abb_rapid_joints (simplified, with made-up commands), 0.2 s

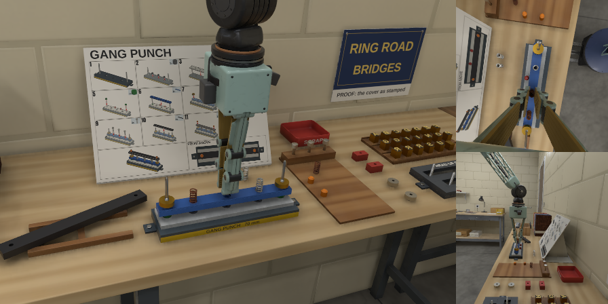R joints -26 47 92 0 42 -64, 795 373 86, 0 0 -100, -100 0 0, 13. Torso joints 162. Camera 142 645 533, 81 -33 -48, -35 -94 6
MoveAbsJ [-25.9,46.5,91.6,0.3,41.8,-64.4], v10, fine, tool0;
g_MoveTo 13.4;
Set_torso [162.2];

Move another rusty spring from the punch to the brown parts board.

MoveAbsJ [-24.8,44.9,90.8,0.3,44.2,-65.5], v200, fine, tool0;
g_MoveTo 0.0;
